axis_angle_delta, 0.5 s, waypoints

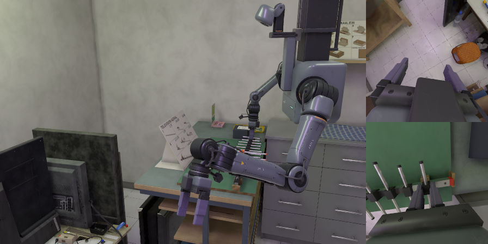R 159 -600 73, 4 -1 -100, -25 -97 0, 19. L 524 622 243, 21 42 -88, 53 -81 -27, 94. Base. Camera 473 1399 769, 8 -96 -28, -100 -8 -2

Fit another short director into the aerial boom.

right position: 0.0 -0.1 -0.6; rotation: 0.21 0.98 0.00 1.9; gripper: 0.0
left position: 0.0 0.0 0.0; rotation: -0.70 0.27 -0.67 0.9
base: 0.0 -0.1 0.0
